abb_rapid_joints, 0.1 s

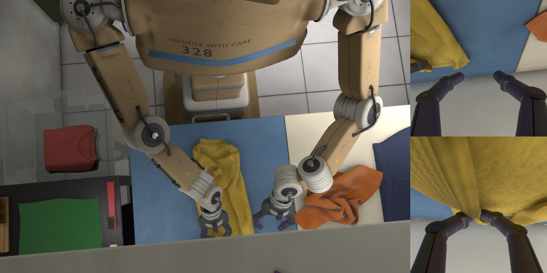R joints 66 -11 -121 33 -22 -24 39, 598 -41 841, 69 11 -71, -15 99 0, 0, tips 0 -10 145, 0 7 144. L joints 49 15 -55 76 -45 -59 0, 555 119 915, 58 -9 -81, 16 99 0, 44, tips 0 31 146, 0 -30 147. Torso joints 594. Base. Camera 395 -70 1972, -12 1 -99, 8 100 0
T_ROB_R: MoveAbsJ [65.7,-11.1,-121.3,33.2,-21.8,-24.0,39.0], vmax, fine, tool0;
T_ROB_R: g_MoveTo 0.4;
T_ROB_R: Set_thumb [0.0,-10.3,144.7];
T_ROB_R: Set_index [0.0,6.6,143.6];
T_ROB_L: MoveAbsJ [49.2,14.6,-55.4,76.1,-45.4,-58.8,-0.4], vmax, fine, tool0;
T_ROB_L: g_MoveTo 43.9;
T_ROB_L: Set_thumb [0.0,30.7,146.3];
T_ROB_L: Set_index [0.0,-29.8,146.9];
Set_torso [594.4];
Set_base [0.0,0.0,0.0];

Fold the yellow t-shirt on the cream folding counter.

T_ROB_R: g_MoveTo 18.1;
T_ROB_R: Set_thumb [0.0,-18.3,145.7];
T_ROB_R: Set_index [0.0,17.6,146.6];
T_ROB_L: g_MoveTo 44.3;
T_ROB_L: Set_thumb [0.0,31.0,146.3];
T_ROB_L: Set_index [0.0,-30.0,146.9];
Set_base [0.2,0.0,0.0];
